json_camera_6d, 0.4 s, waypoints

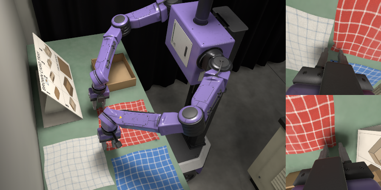R -228 56 1456, -13 66 74, -94 17 -31, 34. L -160 233 1309, -12 66 74, 94 -17 30, 34. Base. Camera 1185, 7 -65 -75
{"right": {"position": [-0.228, 0.056, 1.456], "rotation": [0.328, 0.729, -0.601, -0.936, 0.165, -0.311], "gripper": 0.034}, "left": {"position": [-0.160, 0.233, 1.309], "rotation": [-0.324, -0.729, 0.603, 0.939, -0.168, 0.301], "gripper": 0.034}, "base": [0.000, 0.000, 0.000]}

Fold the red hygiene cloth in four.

{"right": {"position": [-0.191, 0.032, 1.444], "rotation": [0.328, 0.725, -0.605, -0.942, 0.205, -0.265], "gripper": 0.034}, "left": {"position": [-0.121, 0.208, 1.300], "rotation": [-0.332, -0.727, 0.602, 0.941, -0.209, 0.266], "gripper": 0.034}, "base": [0.000, 0.000, 0.000]}
